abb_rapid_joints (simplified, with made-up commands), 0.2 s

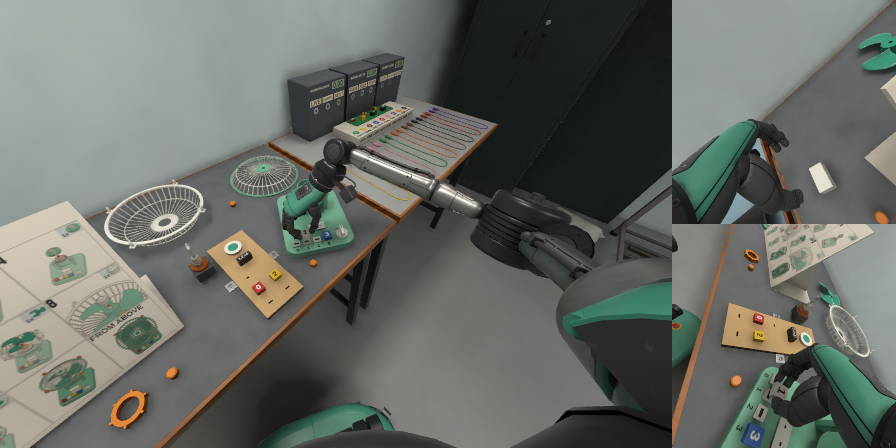R joints 65 33 -64 77 91 -72 -57, 529 -87 70, 1 -6 -100, 0 100 -6, 18, tips 14 30 124, 24 63 125, 6 63 125, -10 43 56, -22 42 51. L joints 83 111 -90 72 111 -45 -22, 296 761 164, 0 0 -100, -92 -40 0, 62, tips 15 -8 124, 24 -86 126, 6 -85 125, -10 -40 66, -21 -40 59. Torso joints 274. Base. Camera 120 -25 529, 65 -23 -72, -30 -95 3
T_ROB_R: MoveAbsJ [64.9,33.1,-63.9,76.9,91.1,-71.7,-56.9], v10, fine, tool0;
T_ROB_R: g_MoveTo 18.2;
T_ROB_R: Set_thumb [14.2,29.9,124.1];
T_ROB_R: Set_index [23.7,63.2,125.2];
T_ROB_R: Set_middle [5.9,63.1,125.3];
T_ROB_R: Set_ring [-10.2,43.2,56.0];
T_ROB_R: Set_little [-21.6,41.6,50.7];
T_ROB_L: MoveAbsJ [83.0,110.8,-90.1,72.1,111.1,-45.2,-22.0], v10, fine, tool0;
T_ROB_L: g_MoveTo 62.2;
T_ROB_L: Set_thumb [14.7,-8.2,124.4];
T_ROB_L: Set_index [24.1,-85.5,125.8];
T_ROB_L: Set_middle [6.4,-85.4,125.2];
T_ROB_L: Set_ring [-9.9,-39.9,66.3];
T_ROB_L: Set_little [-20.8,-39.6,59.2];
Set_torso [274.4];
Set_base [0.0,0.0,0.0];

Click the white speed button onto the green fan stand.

T_ROB_R: MoveAbsJ [63.9,33.9,-63.6,77.8,90.7,-70.2,-55.7], v30, fine, tool0;
T_ROB_R: g_MoveTo 3.0;
T_ROB_R: Set_thumb [15.2,38.0,122.1];
T_ROB_R: Set_index [23.7,59.7,124.7];
T_ROB_R: Set_middle [6.3,58.6,123.9];
T_ROB_R: Set_ring [-10.2,42.3,57.5];
T_ROB_R: Set_little [-21.6,41.1,52.2];
T_ROB_L: g_MoveTo 62.4;
T_ROB_L: Set_thumb [14.7,-8.0,124.4];
T_ROB_L: Set_index [24.1,-85.7,125.8];
T_ROB_L: Set_middle [6.3,-85.6,125.2];
T_ROB_L: Set_ring [-9.9,-39.9,66.4];
T_ROB_L: Set_little [-20.5,-39.6,59.2];
